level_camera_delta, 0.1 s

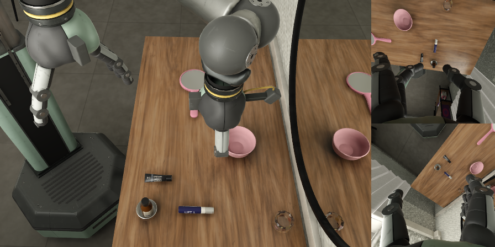R -166 387 346, 0 100 0, 73 0 69, 126, tips 0 -75 145, 23 74 147, 0 74 147, -23 74 147. L 63 514 344, 3 100 4, 3 4 -100, 40, tips 0 30 145, 23 -95 135, 0 -28 146, -23 -102 129. Camera 1639, 0 81 59, 100 0 0

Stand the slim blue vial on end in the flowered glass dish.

R500500500500500500500 L485498496497506508501t500500500i500496496m500501500r500500500
